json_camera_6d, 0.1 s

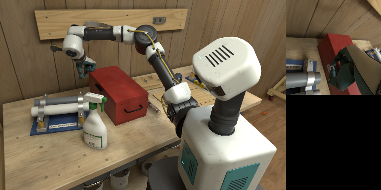R -299 -92 983, -7 84 53, 20 -51 84, 5, tips 17 30 107, 19 55 108, 7 44 65, -10 42 58, -22 41 53. Base. Camera 666, 8 -84 -53
{"arm": {"position": [-0.299, -0.092, 0.983], "rotation": [-0.976, -0.169, 0.135, 0.204, -0.507, 0.837], "gripper": 0.005, "thumb": [0.017, 0.030, 0.107], "index": [0.019, 0.055, 0.108], "middle": [0.007, 0.044, 0.065], "ring": [-0.010, 0.042, 0.058], "little": [-0.022, 0.041, 0.053]}, "base": [0.000, 0.000, 0.000]}

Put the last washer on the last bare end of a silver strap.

{"arm": {"position": [-0.325, -0.073, 1.020], "rotation": [-0.886, -0.304, 0.350, 0.457, -0.448, 0.768], "gripper": 0.000, "thumb": [0.017, 0.032, 0.105], "index": [0.019, 0.050, 0.105], "middle": [0.007, 0.044, 0.065], "ring": [-0.010, 0.042, 0.057], "little": [-0.021, 0.041, 0.052]}, "base": [0.000, 0.000, 0.000]}
